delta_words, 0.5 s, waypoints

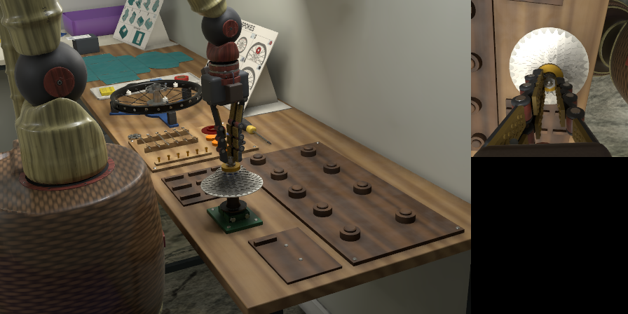R -44 524 1300, -1 100 -1, -85 -1 -52, 14. Camera 1487, -2 38 92, 100 6 0

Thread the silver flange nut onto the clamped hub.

R right 4 down 1 away 1 cw 63 tipright 1 close 7
